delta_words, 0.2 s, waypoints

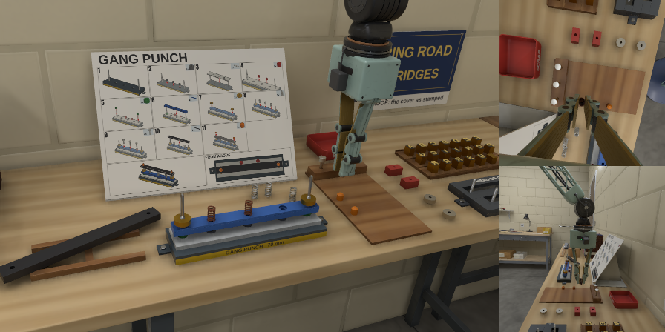R 232 459 878, -1 100 -1, 36 0 -93, 13. Camera 533, 3 48 88, 100 -6 0

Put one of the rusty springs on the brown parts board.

R right 13 down 13 away 7 tipaway 1 tipright 1 close 13
